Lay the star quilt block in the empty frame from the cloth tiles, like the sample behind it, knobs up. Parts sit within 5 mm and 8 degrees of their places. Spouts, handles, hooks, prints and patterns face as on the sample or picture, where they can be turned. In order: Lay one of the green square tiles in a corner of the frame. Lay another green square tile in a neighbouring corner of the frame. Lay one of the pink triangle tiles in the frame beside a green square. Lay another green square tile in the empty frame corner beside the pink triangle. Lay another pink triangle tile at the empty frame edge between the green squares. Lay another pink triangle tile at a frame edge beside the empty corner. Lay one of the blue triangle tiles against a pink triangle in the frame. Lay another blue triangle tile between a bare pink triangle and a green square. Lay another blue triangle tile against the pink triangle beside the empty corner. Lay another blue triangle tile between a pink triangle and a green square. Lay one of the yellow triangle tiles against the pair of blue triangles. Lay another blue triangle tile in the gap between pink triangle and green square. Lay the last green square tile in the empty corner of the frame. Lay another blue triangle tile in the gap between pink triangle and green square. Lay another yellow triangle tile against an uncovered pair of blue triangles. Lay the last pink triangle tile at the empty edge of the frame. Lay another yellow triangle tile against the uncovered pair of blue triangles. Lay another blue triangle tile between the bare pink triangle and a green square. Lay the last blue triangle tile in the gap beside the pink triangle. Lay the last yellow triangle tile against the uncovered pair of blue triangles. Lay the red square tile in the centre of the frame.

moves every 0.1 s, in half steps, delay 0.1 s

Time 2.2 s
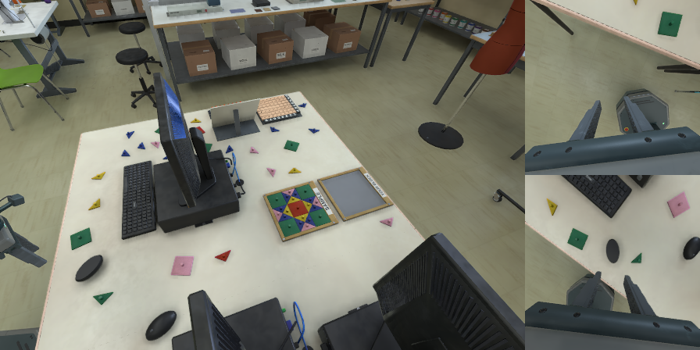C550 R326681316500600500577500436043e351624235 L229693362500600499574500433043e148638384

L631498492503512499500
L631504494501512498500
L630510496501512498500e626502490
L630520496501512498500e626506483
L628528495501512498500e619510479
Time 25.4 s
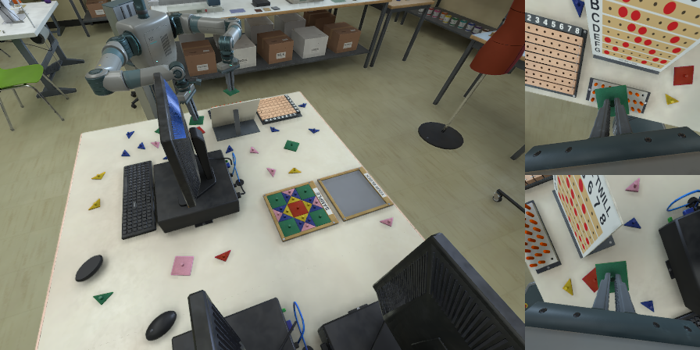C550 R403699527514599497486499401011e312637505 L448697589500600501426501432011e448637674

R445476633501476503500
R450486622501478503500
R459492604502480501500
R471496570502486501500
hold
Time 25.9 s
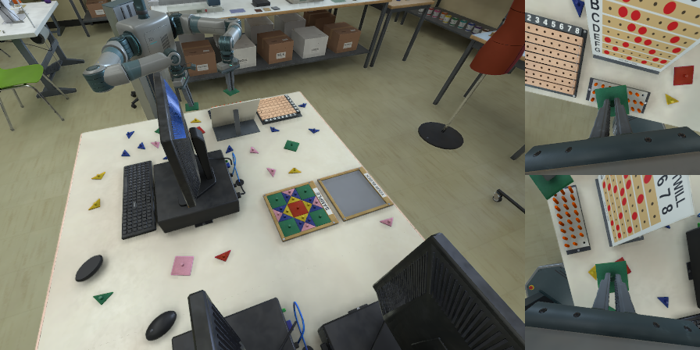C550 R394696550514599499501499400011e313635505 L448697589501600501426501432011e448637674

hold
R500500506502498501500
hold
hold
hold
hold
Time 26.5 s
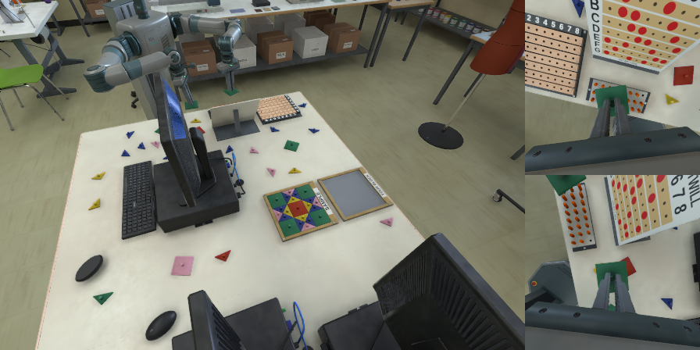C550 R393697552513599501503500400011e313635505 L448697589501600501426501432011e448637674

B501503498
B502507496
B503511494
B505515493
B506519491
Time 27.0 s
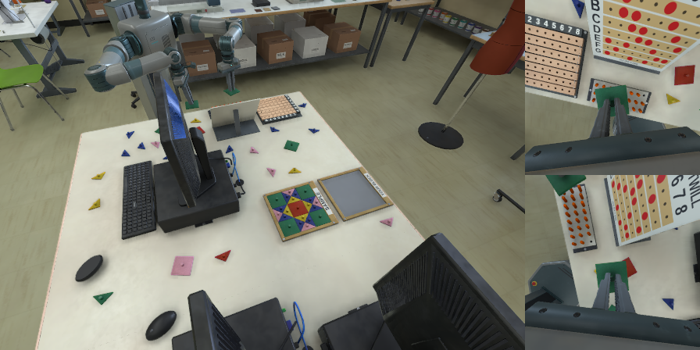C550 R395697553514599501501500400011e314635508 L449697590501600501425501434011e451637675

B507522489
B508525487
B509528485
B510532483
B512535482
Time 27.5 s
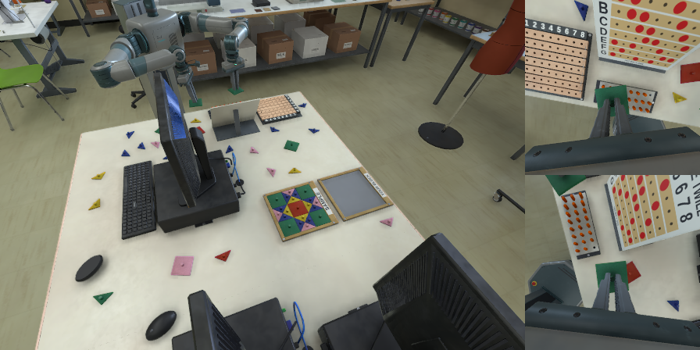C550 R399697558514599500496500400011e316635518 L456697592501600501422501438011e462637677

B513538480
B514541479
R499498502 B514545477
B516548475
B517550474
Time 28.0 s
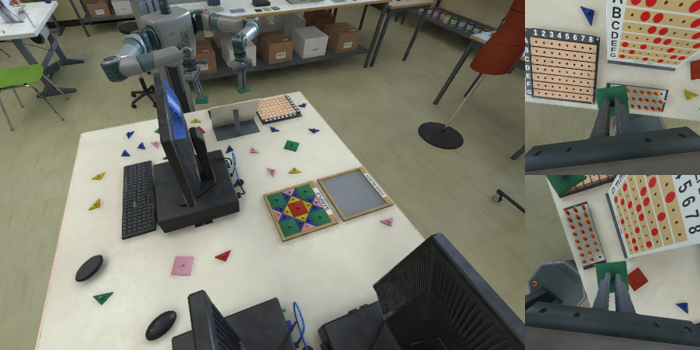C550 R408697567514599499488500401011e322635533 L467697596501600501417501444011e480637679

B518553473
B518555471
B519557469
B520559469
B521562468
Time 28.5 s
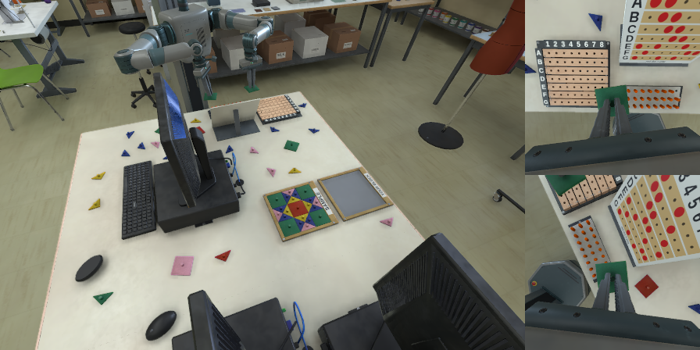C550 R420696576513599497477500403011e331635552 L482697599501600500411501454011e504637680

B522564467
B523566466
B523567465
B523568464
B524569463
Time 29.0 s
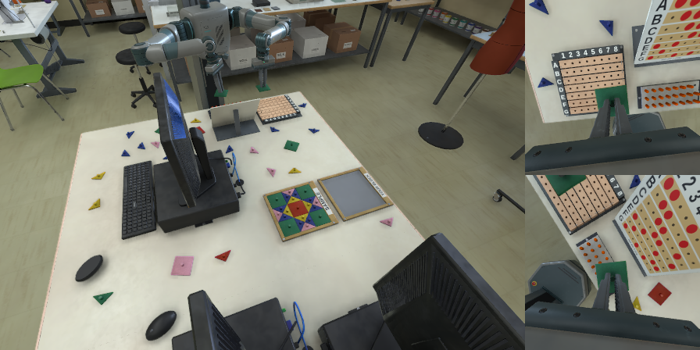C550 R436697586513599495465500406011e344635574 L500697600501600500406501465011e533637678

B525571463
B525572463
B525572462
B525573462
B525573462
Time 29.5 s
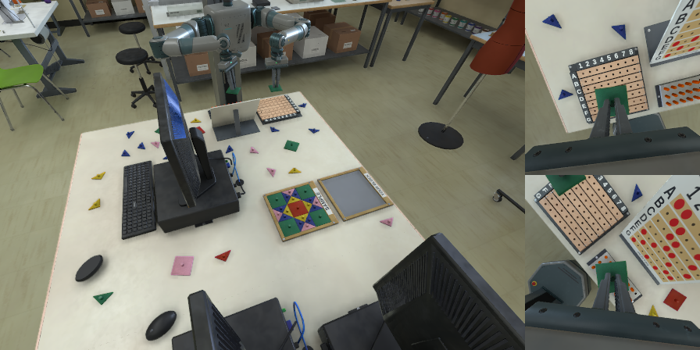C550 R454696594512599494452500412011e362635595 L520697599501600500402501479011e563637672

B525573462
B525573462
B525573462
B525572462
B525572462
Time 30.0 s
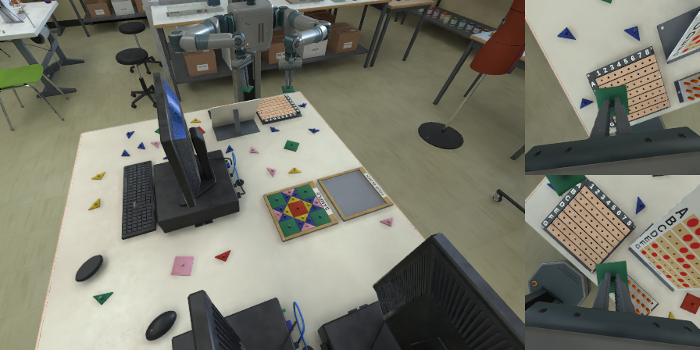C550 R474696600511599492440500420011e382635614 L540697595501600500400501493011e593637661

B525571462
B525570463
B524569464
B523568465
B522566465
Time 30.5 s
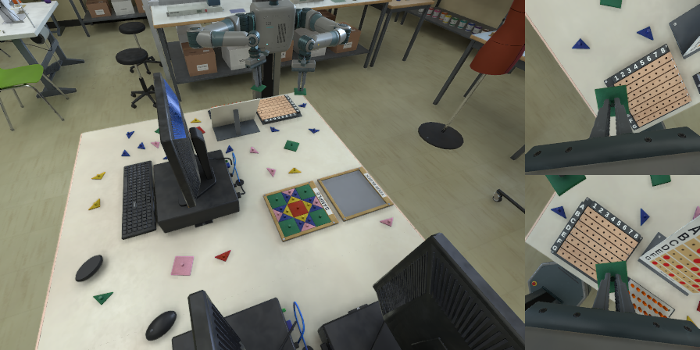C550 R493697602510599491430500429011e405635629 L558697589501600500400501507011e619637647

B522565466
B522563467
B521561468
B520558470
B519556471
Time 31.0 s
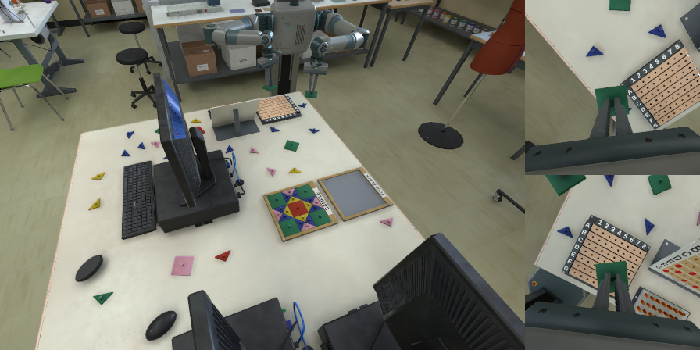C550 R511697602509599490421500438011e426635639 L573697581501600500402501519011e641637631

B518554472
B517552473
B516549474
B515546476
B514543477
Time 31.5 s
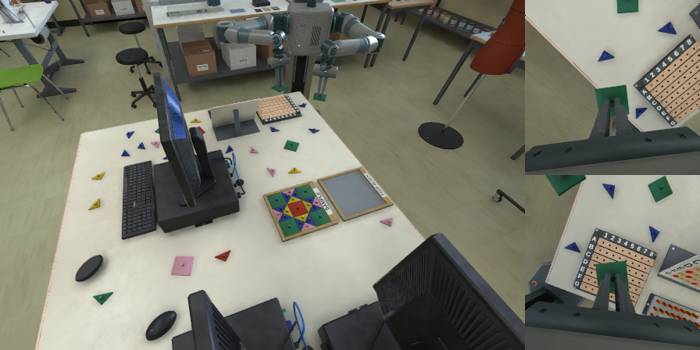C550 R525696601507599489416500446011e444635646 L585697573501600500404501529011e658637617

B513540479
B512537481
B511534483
B510530484
B509527486
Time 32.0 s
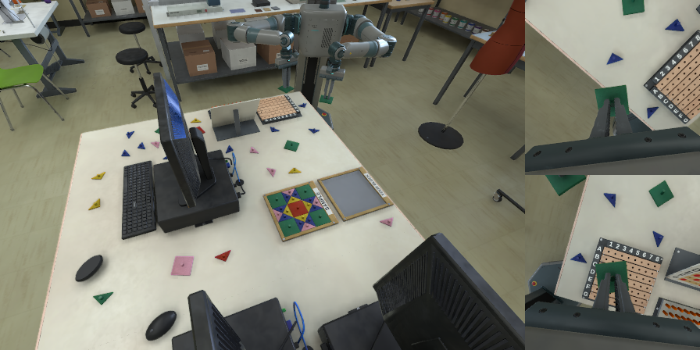C550 R535696599507599488412500452011e457635650 L593697567501600500406501535011e668637605

B508523488
B506520490
B505516491
B504513493
B503509495
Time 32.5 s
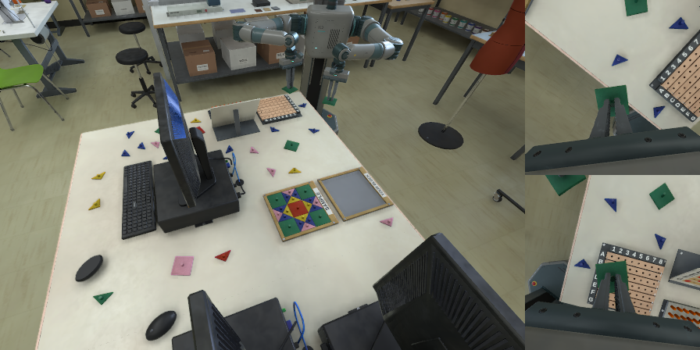C550 R540696597506599488410500456011e464635651 L597697564501600500408501539011e673637599

B502505497
B501502499
B502503498
B505506496
B510511493
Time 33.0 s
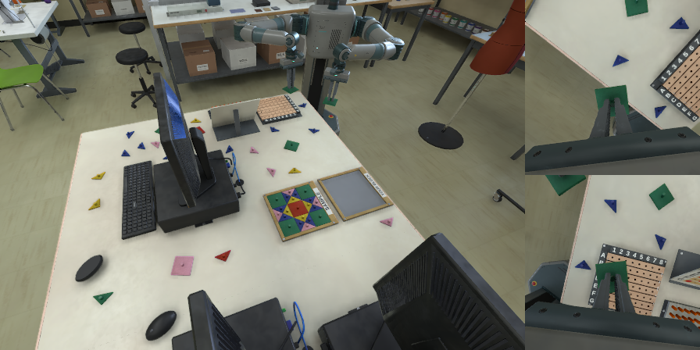C550 R540696597506599488410500457011e466635651 L597696563501600500408501540011e674637597

B514515490
B518519487
B521523484
B524527482
B527530479
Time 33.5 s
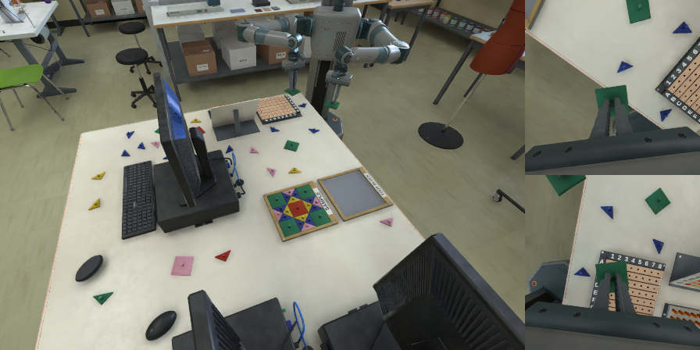C550 R544697589506599488408500461011e472635647 L598697552501600500410501544011e677637583

B531533477
B534536475
B537539473
B539542470
B541545468
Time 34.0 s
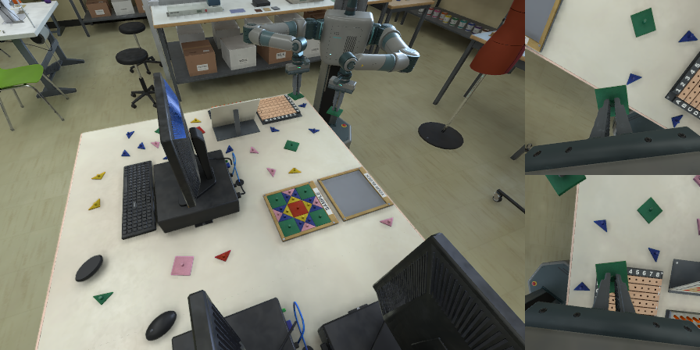C550 R548697576504599487404500470011e482635641 L599697534501600500415501553011e681637556

B544547467
B546549466
B548550465
B549552464
B550553463
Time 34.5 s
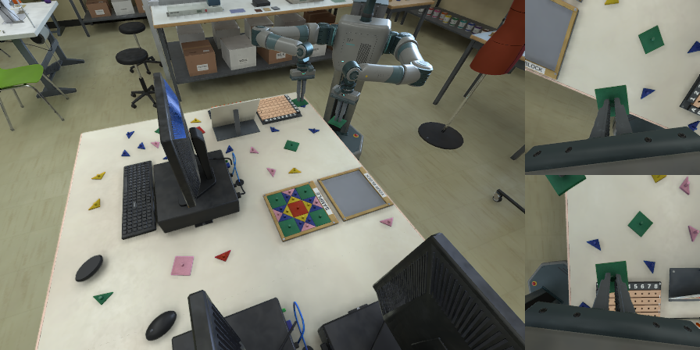C550 R552697557503599487401500483011e495635630 L597697509501600500423501563011e681637521

B551554462
B552554461
B552554461
B552554462
B552554462
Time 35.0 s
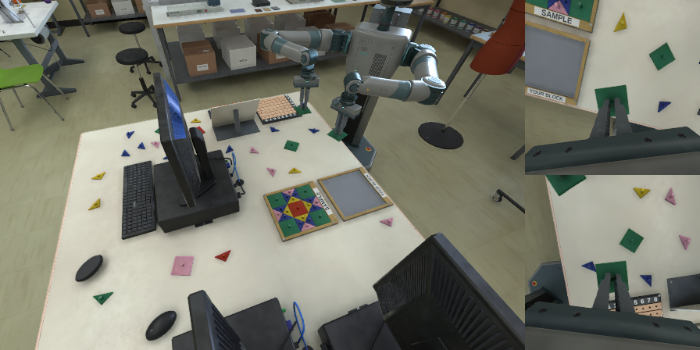C550 R554697537501599486400500497011e508635617 L592697482501600499432501574011e676637482

B551554462
B550553462
B549552464
B547550465
B545548466
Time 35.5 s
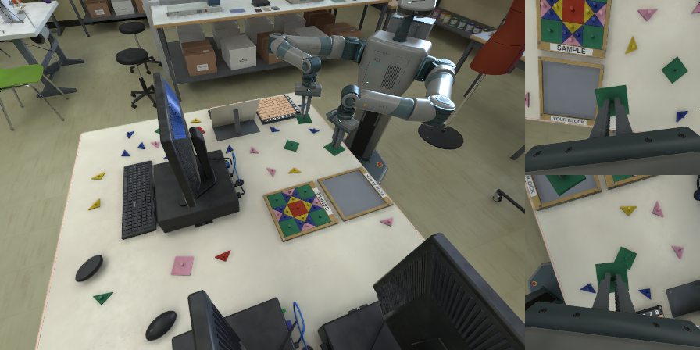C550 R553696516499599487401500511011e518635603 L583697457500600499443501582011e666637446

B544546467
B542544469
B539542471
B536539473
B533536475
